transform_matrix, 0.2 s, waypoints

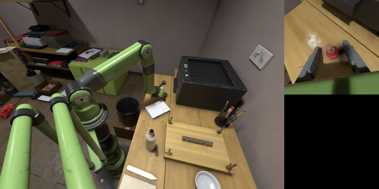R 542 67 763, 75 19 -64, 25 -97 0, 58. Camera 43 -410 1390, 38 61 -70, 85 -53 0
matrix: 0.618 0.249 0.745 0.542 0.158 -0.969 0.193 0.067 0.770 -0.001 -0.638 0.763; gripper: 0.058

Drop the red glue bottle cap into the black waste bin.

matrix: 0.618 0.248 0.746 0.542 0.157 -0.969 0.192 0.067 0.770 -0.001 -0.638 0.763; gripper: 0.018
